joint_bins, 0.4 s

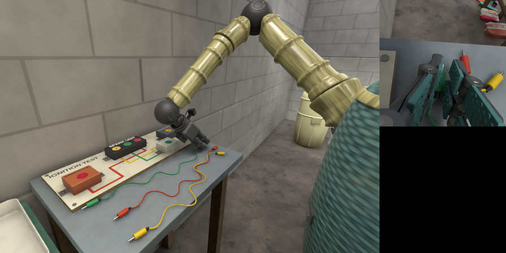R joints 136 25 33 119 -61 -93 -1, 566 -274 871, -34 -63 -69, -88 47 0, 12. Torso joints 475. Camera 315 400 1221, 39 -85 -36, -91 -42 2

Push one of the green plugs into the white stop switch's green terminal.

115 147 151 128 117 105 140 0 128
